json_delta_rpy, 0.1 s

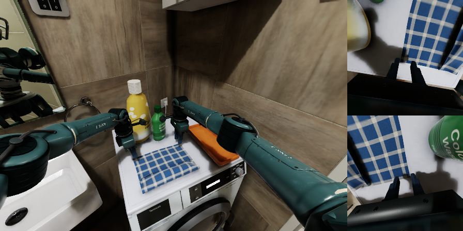R 644 -220 897, 0 4 -100, 99 13 0, 30. L 613 8 898, 3 -15 -99, -99 -14 -1, 30. Base. Camera 115 -27 1371, 82 -26 -51, -30 -95 0

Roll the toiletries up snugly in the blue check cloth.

{"right": {"position": {"x": 0.9, "y": -0.4, "z": -8.7}}, "left": {"position": {"x": 1.2, "y": -0.7, "z": -8.7}}}
